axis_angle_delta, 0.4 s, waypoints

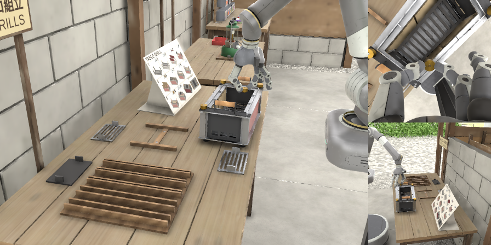R 470 -253 222, 7 -19 -98, -77 -64 7, 19, tips 0 -22 175, 30 95 177, 0 20 177, -30 94 176. Base. Camera 269 1208 724, 27 -87 -41, -95 -30 1

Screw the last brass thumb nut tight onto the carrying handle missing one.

position: -1.5 4.9 0.4; rotation: 0.01 0.00 1.00 25.9; gripper: 0.5; thumb: 0.0 2.6 -1.2; index: 0.0 0.0 0.0; middle: 0.0 -4.0 -2.2; ring: 0.0 0.0 0.0
base: 0.0 0.0 0.0
